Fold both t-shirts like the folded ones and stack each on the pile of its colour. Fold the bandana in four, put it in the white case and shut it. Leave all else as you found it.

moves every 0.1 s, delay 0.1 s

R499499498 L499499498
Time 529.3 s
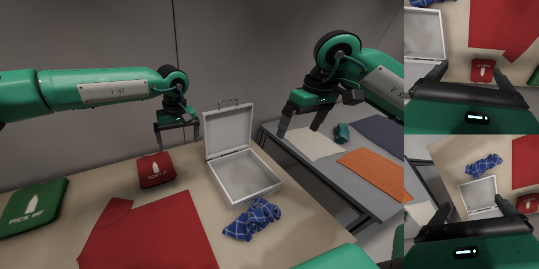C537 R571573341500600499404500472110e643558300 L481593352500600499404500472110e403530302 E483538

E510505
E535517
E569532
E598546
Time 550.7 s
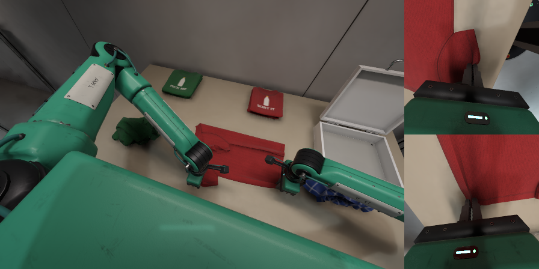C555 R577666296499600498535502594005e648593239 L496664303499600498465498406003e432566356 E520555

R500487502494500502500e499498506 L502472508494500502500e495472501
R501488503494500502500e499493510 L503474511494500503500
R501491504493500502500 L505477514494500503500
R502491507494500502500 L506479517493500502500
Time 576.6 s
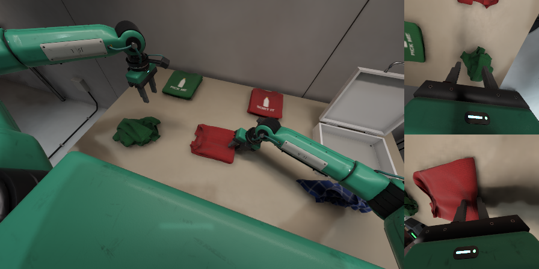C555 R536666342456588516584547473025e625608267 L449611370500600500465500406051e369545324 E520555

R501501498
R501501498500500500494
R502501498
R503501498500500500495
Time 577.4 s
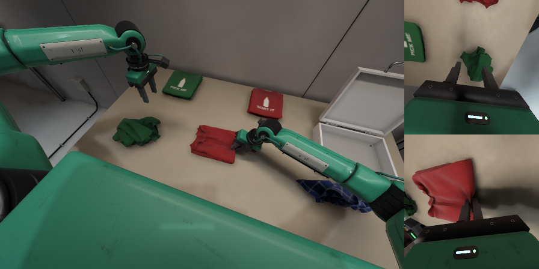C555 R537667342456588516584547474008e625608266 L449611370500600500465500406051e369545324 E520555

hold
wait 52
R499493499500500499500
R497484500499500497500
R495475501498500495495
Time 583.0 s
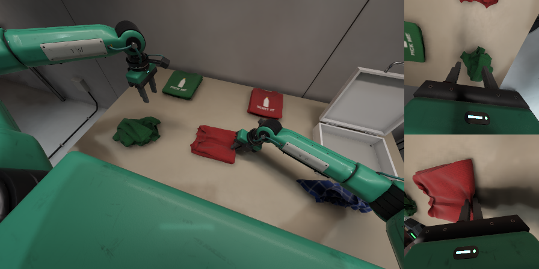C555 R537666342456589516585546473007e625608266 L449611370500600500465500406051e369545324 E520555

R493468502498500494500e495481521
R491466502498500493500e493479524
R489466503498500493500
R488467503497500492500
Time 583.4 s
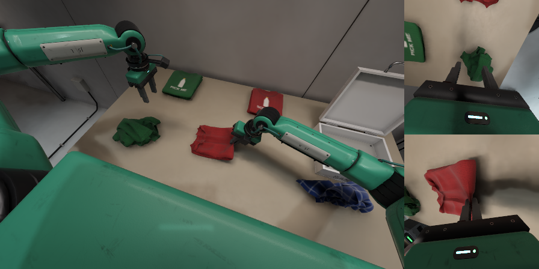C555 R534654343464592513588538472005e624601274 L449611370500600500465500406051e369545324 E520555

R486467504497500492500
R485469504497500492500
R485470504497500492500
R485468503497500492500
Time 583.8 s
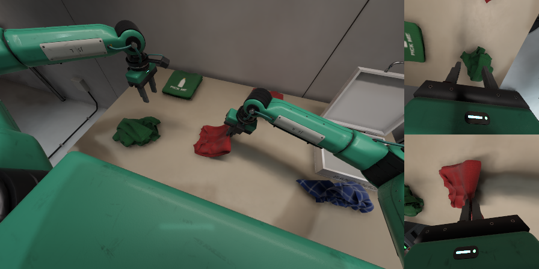C555 R528641345475596509592527471004e617592285 L449610370500600500465500406051e369545323 E520555

R486467503497500492500
R487467504497500492500
R489467504497499492500
R489466504498499493500
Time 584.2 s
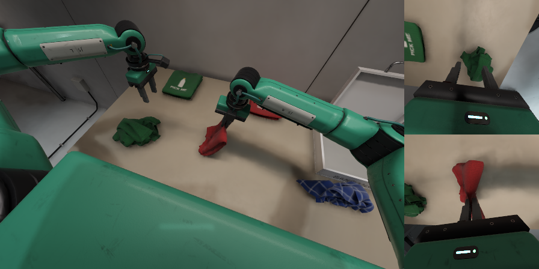C555 R522627347487599505594514470004e608582295 L449610370500600500465500406051e369545323 E520555

R490466504498498493500
R492465504498498493500
R495466504498496494500
R502470506500492496500
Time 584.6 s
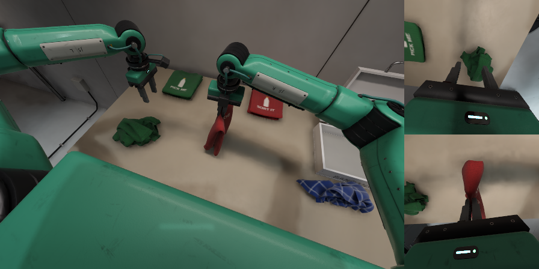C555 R518613349497600501596503472004e599572302 L449610370500600500465500406051e369545323 E520555

R510475508502489498500
R516480510503487499500
R518485510504486498500
R517489510504486498500
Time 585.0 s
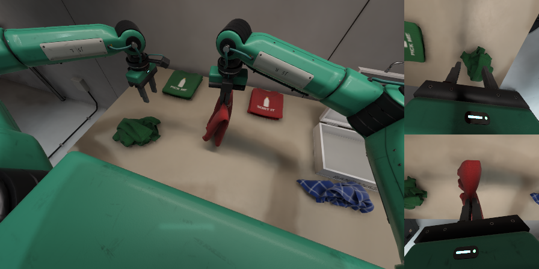C555 R521602353501600503599500486004e599564303 L450610370500600500465500406051e369545323 E520555

R517490510504486498500
R518492510503486497500
R518493510504486497500
R518494510504486497500
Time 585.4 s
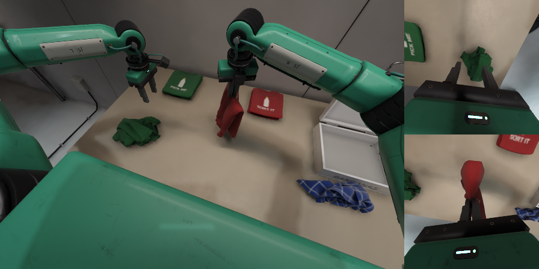C555 R528599358503600508600497507004e603560302 L449610370500600500465500406051e369545323 E520555

R519494510504486497500
R519495510504486497500
R520496511504486496500
R520497511504486496500
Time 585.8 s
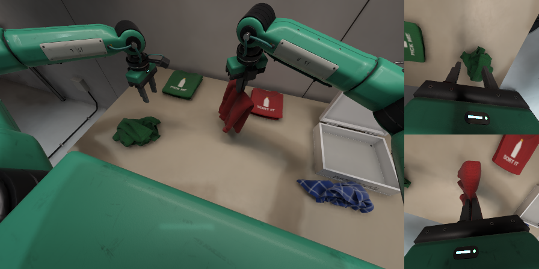C555 R536597363505599514596491527004e607557300 L449610370500600500465500406051e369545323 E520555

R520496510504486496500
R521496510504487496500
R521496510504487495500
R521497510504486495500
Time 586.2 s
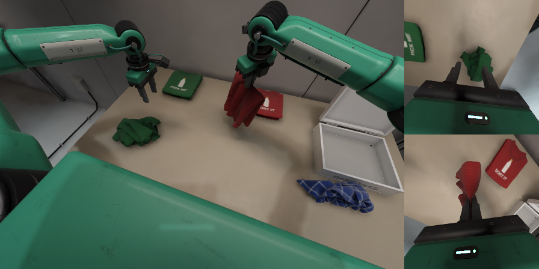C555 R544596368507598521588484545004e611556297 L449610370500600500465500406051e369545323 E520555

R521497511504486495500
R522498511504487494500
R522498512504488494500
R523497513504487494500
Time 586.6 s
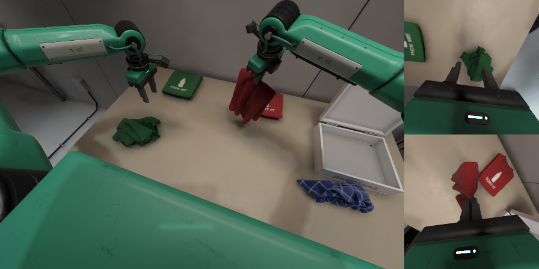C555 R553595373510596527575475561004e615554295 L449610370500600500465500406051e369545323 E520555

R524497514504487494500
R525498514505488493500
R525498516505488493500
R527498518505488493500
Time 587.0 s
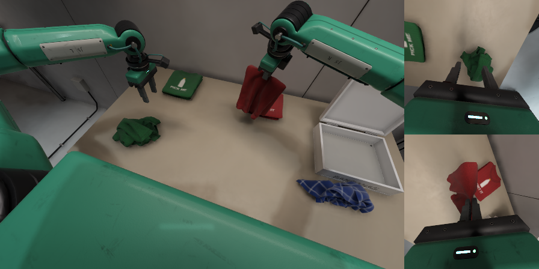C555 R563595379513593535560465572004e619553292 L449610370500600500465500406051e369545323 E520555

R528499520505489493500
R528499521505490493500
R527499522505490493500
R527498523505491493500
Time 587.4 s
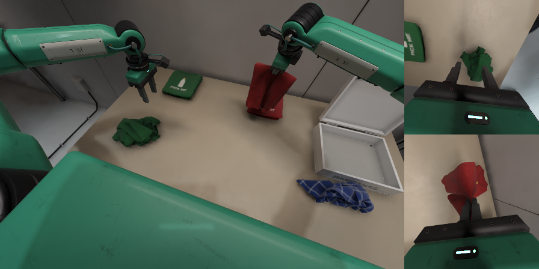C555 R574595388516589543544455578004e622553290 L449610370500600500465500406051e369545323 E520555

R526499523505492493500
R523499521505494494500
R519499518504495495500
R515498513503496496500
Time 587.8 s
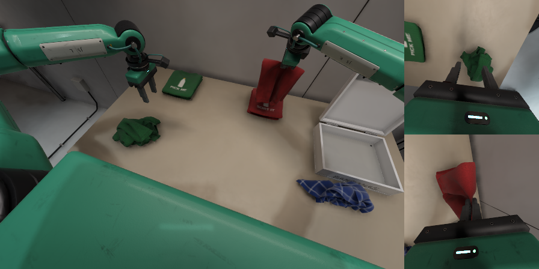C555 R585595399518584551530446579004e622553290 L449610370500600500465500406051e369545323 E520555

R511498508502497497500
R506499503
R502499500
hold
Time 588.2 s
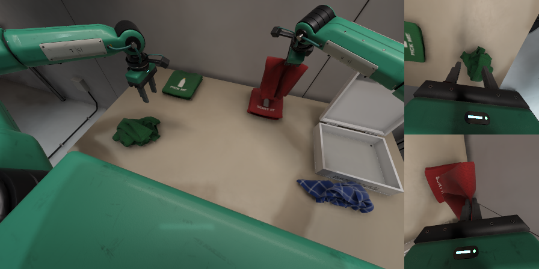C555 R590595403520582554524443579004e621553290 L449610370500600500465500406051e369545323 E520555

hold
hold
hold
hold
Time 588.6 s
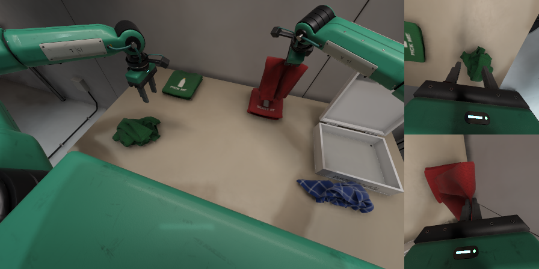C555 R590595403520582554524443578004e621553290 L449610370500600500465500406051e369545323 E520555

hold
hold
hold
hold
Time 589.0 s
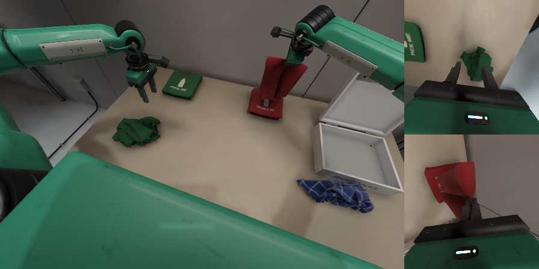C555 R590595403520582554524443578004e621553290 L449610370500600500465500406051e369545323 E520555

hold
hold
hold
hold
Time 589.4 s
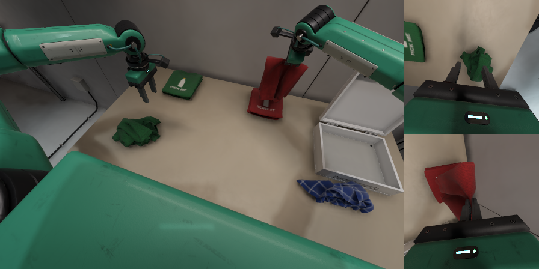C555 R590595403520582554524443578004e621553290 L449610370500600500465500406051e369545323 E520555

hold
hold
hold
hold
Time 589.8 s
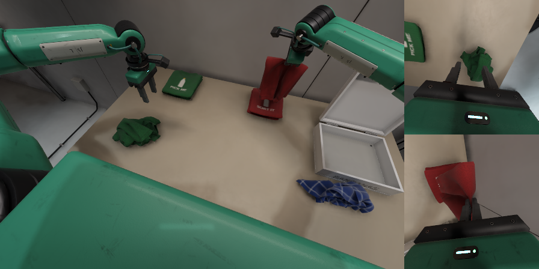C555 R590595403520582554524443578004e621553290 L449610370500600500465500406051e369545323 E520555

hold
hold
hold
hold
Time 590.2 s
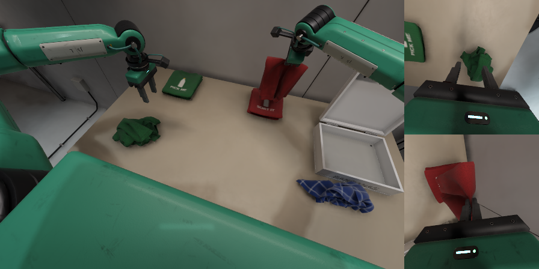C555 R590595403520582554524443578004e621553290 L449610370500600500465500406051e369545323 E520555

hold
R502498503502500500500
R504498508503500499500
R506499514505500498500
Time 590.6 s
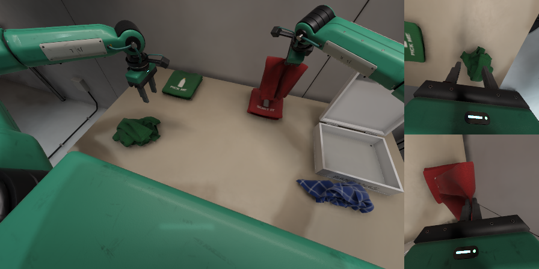C555 R590594405520581555524442578004e621553290 L449610370500600500465500406051e369545323 E520555

R506500518506500498500
R507500520507500498500
R508499521507500497500
R508500520507500497500
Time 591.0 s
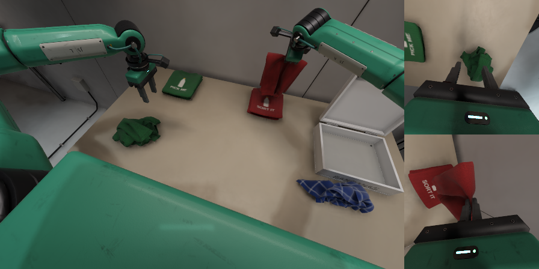C555 R593595413522576561523435573004e618555293 L449610370500600500465500406051e369545323 E520555

R507500520507500498500
R508501520507500498500
R507501520507500497500
R508502519508500497500
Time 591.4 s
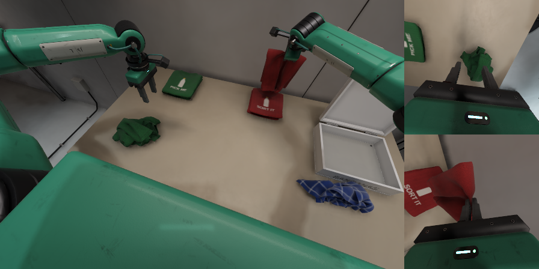C555 R596596422525569568520428566004e613557296 L449610370500600500465500406051e369545323 E520555

R507503519508500497500
R508507518507500497500
R506511515506500498500
R504516508505500499500
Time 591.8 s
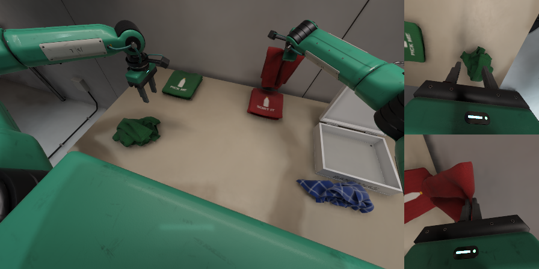C555 R599598431528561574517421559004e608560299 L449610370500600500465500406051e369545323 E520555

R501518500
R500519493
R498518489
R496514484499500500500
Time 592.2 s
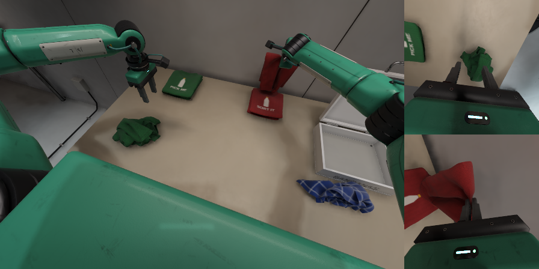C555 R600607431528559576517419556004e607564299 L449610370500600500465500406051e369545323 E520555

R495511480
R495508478498500501500
R494508478
R494508479498500501500
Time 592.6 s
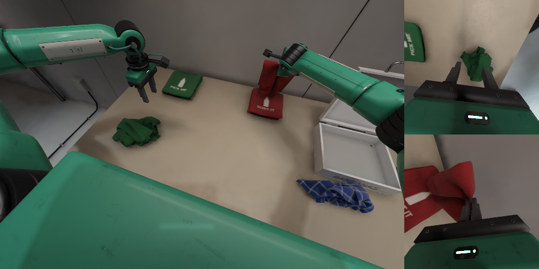C555 R597612424528560575517420558004e613567296 L449610370500600500465500406051e369545323 E520555

R495511479
R495512481499500501500
R495513481499500501500
R495513482498500500500
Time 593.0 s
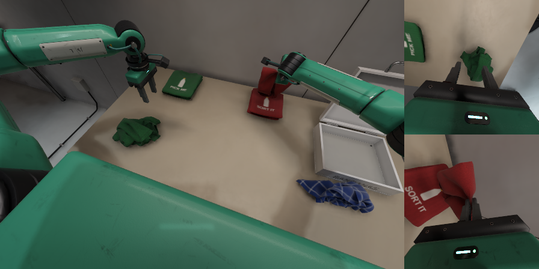C555 R594617416527562573518422560004e618568292 L449610370500600500465500406051e369545323 E520555

R496514482
R495514483
R495515483500500501500
R496516483
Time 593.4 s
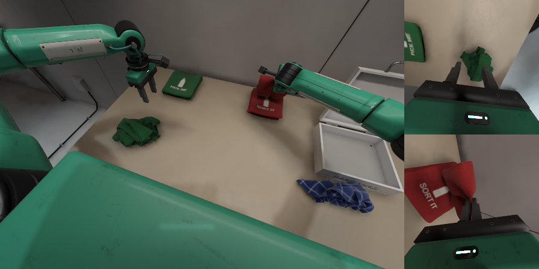C555 R592623409527563572518423561004e621571289 L449610370500600500465500406051e369545323 E520555

R496516483
R496516483
R496517484
R496516485
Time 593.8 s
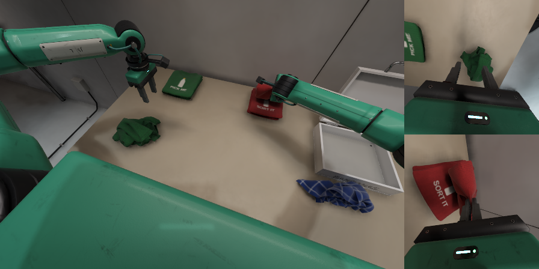C555 R590630402527564572519423561004e624575285 L449610370500600500465500406051e369545323 E520555

R497517485
R497518485
R497518486
R497519487
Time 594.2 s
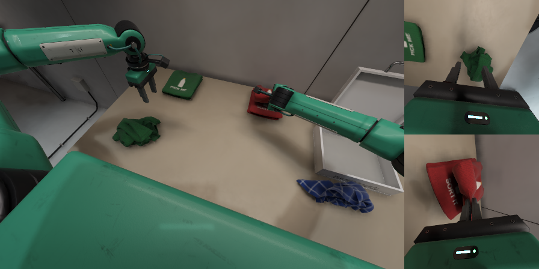C555 R588638396527564572519423561004e626580283 L449610370500600500465500406051e369545323 E520555

R497519488e499508498
R497519489
R497519489
R498518490
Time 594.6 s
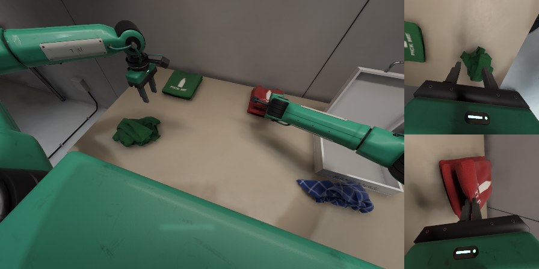C555 R587647392527564572519423561004e626584281 L449610370500600500465500406051e369545323 E520555

R498516492
R499512494
R499508496
R500504497
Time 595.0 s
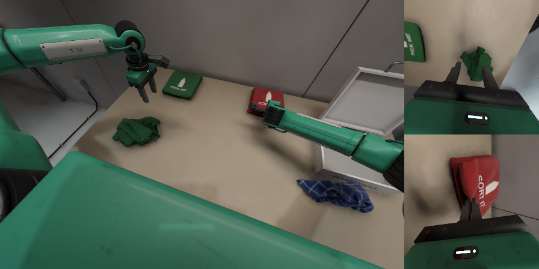C555 R586653389527564572519423561004e626588280 L449610370500600500465500406051e369545323 E520555

hold
hold
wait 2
R500500498499499500500
R499501496498499500500
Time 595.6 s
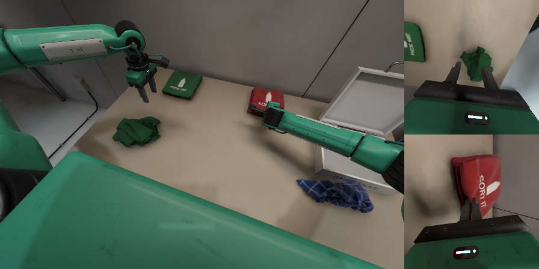C555 R586654389527564572519423561004e625588280 L449610370500600500465500406051e369545323 E520555

R498501495498500500500
R498501495498500500510
R499501496499500500509
R500499498
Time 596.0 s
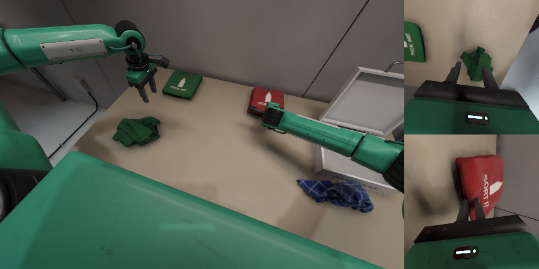C555 R585655387526566570518425564013e626588280 L449610370500600500465500406051e369545323 E520555

hold
hold
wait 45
R500498497500500501518
R498493491498500501500
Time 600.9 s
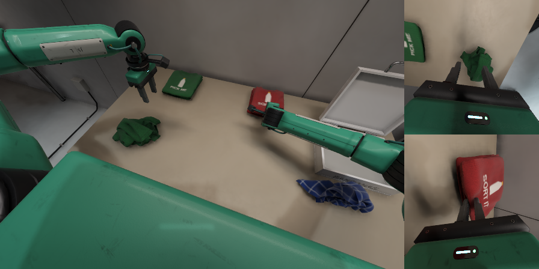C555 R585655387526566570518425563013e626588280 L449610370500600500465500406051e369545323 E520555

R496487483496500501521
R494480474494500502500
R494475468491500504506
R495473466488500505500
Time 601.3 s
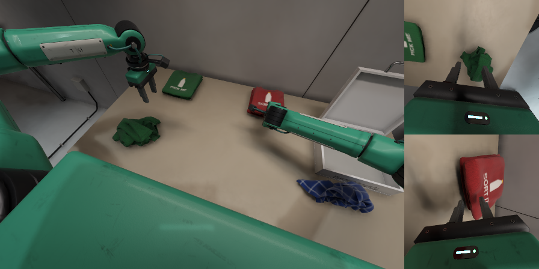C555 R583650381525570567520429567037e629585277 L449610370500600500465500406051e369545323 E520555

R497473466486500505504
R500472466485500505500e513474493
R502472466484500505503
R502472466483500506500
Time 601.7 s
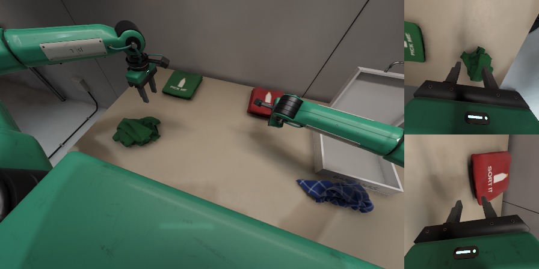C555 R581639367519583552524444579047e636575274 L449611370500600500465500406051e369545323 E520555

R502473466483500506500
R502473465484500506500
R502473464484500506500
R501473464484500506500
